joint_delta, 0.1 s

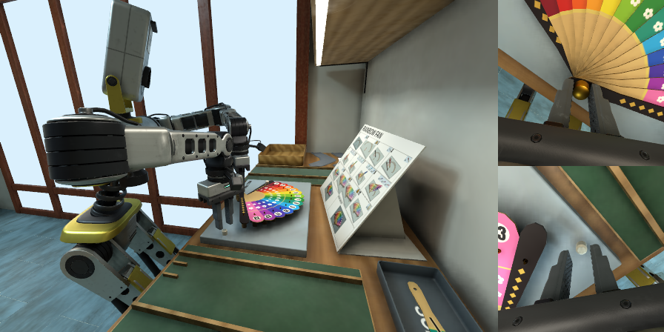R joints 110 61 -112 127 -85 80 -67, 349 -227 880, 1 0 -100, -76 -65 -1, 24. L joints 99 11 -97 94 99 -84 -90, 402 -22 896, 0 0 -100, 15 -99 0, 20. Torso joints 332. Base. Camera 389 -778 1186, 6 96 -27, 100 -7 -4

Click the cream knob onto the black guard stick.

L492501509500492492376480 B500500500
